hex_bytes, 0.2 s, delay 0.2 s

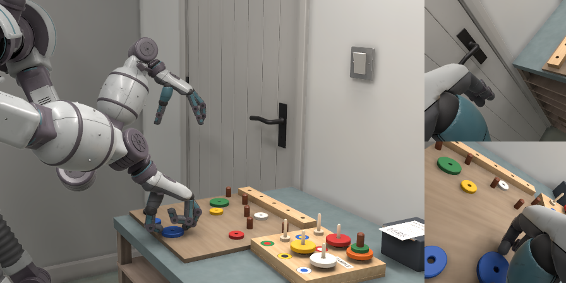R -99 550 1396, -1 100 -1, 97 1 26, 28, tips 24 24 136, 24 92 136, 9 54 88. L -109 365 1925, 0 100 0, -100 0 -2, 119, tips 21 13 152, 30 -130 154, 6 -130 154. Base. Camera 571, 0 22 97, 100 0 0

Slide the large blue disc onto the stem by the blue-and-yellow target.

76A9797007FC8018A4E2F7FE80D7F38007F37F48008027DC800800800800800800000800800800800800800800800800800800800
